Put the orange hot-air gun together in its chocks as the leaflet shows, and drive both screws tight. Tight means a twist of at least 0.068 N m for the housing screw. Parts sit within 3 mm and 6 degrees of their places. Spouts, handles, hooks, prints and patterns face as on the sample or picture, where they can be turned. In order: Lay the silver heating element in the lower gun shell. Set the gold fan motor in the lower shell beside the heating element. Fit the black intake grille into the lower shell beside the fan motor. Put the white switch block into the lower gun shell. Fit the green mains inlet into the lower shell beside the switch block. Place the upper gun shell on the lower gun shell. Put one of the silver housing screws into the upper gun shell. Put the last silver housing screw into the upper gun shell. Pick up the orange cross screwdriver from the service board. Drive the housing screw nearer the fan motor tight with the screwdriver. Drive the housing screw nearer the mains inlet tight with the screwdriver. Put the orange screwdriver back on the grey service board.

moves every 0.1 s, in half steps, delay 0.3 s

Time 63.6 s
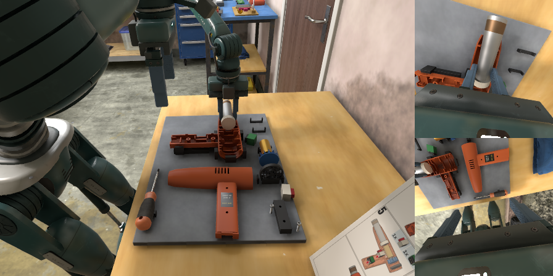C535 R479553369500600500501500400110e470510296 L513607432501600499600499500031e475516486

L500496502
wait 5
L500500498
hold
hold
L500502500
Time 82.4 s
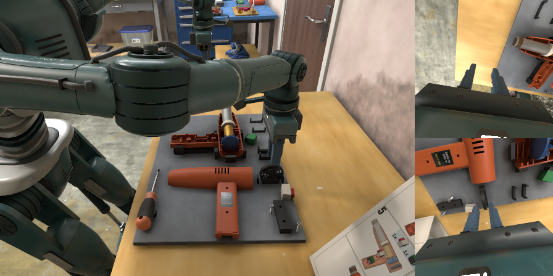C535 R535602374500600500498500600022e483532322 L496584479501600500500500400036e436518523

R500542500
R500536500
R500522502
hold
R500502500
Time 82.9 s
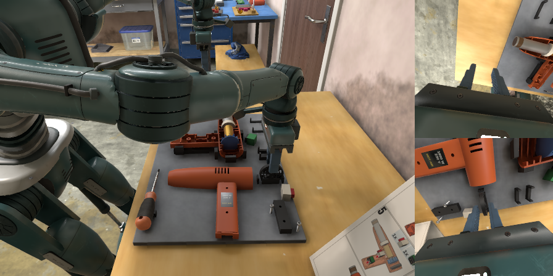C535 R535609375500600500501500600022e483536323 L496584479501600500500500400036e436518523

hold
hold
R500500500500500500478
hold
hold
hold
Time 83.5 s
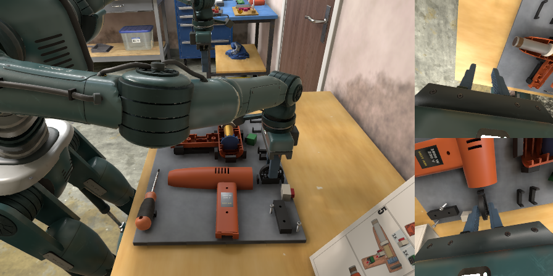C535 R535612375500600500500500600022e483538324 L496584479501600500500500400036e436518523

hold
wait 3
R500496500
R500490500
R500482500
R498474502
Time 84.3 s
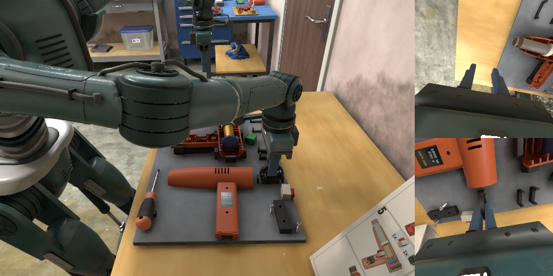C535 R535612375500600500501500600007e483538324 L496584479501600500500500400036e436518523

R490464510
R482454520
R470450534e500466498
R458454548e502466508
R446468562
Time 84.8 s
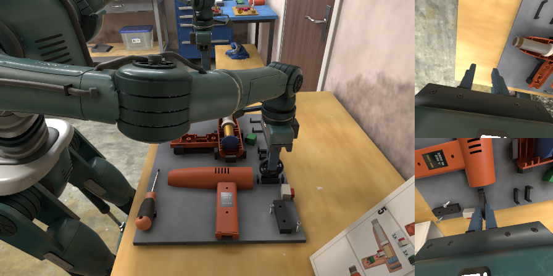C535 R534606376500600500500500600008e483535323 L496584479501600500500500400036e436518523

R439484568
R441506566
R450524558
R460536544502498500500
R474536528
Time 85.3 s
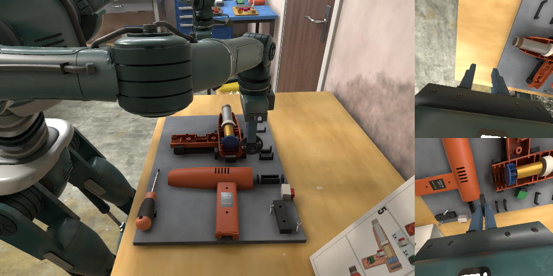C535 R521596390500600500500500600007e484528326 L496584479501600500500500400036e436517523

R486530514
R496520506
R502512500
hold
hold
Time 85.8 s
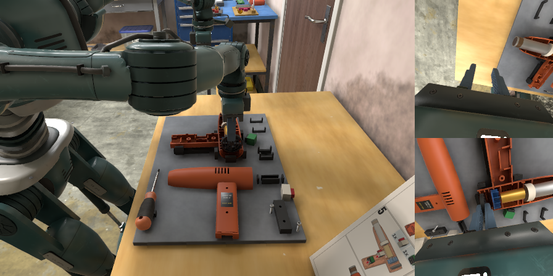C535 R512604400500600501500499600007e485532332 L496584479501600500500500400036e436517523

hold
hold
R500494500
R500488500
R500482500
R498480500498500502500
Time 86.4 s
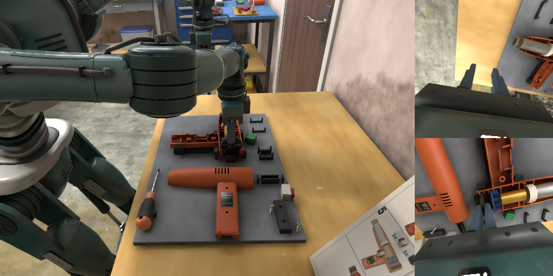C535 R512605400500600501500499600006e485533332 L496584479501600500500500400036e436517523

R498482500
R498486500
hold
R500498500
hold
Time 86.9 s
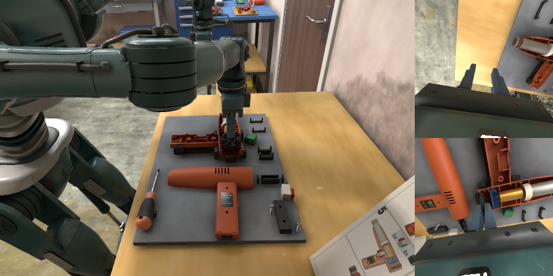C535 R512600400499600500499500600006e485530332 L496584479501600500500500400036e436517523

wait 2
R496502500
R494504502
R492506500
R488508502500502500500
R490508500
